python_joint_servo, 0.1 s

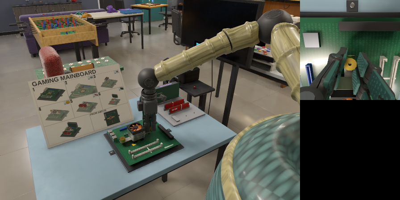R joints 117 34 54 108 -73 -65 -10, 705 -113 66, 0 0 -100, -96 28 0, 21. Torso joints 601. Base. Camera 15 281 651, 75 -44 -49, -51 -86 -1
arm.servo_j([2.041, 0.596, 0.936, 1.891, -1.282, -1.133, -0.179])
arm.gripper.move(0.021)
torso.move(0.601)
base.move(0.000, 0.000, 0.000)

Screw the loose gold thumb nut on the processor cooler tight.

arm.servo_j([2.076, 0.572, 0.891, 1.887, -1.247, -1.096, 0.276])
arm.gripper.move(0.012)
torso.move(0.600)
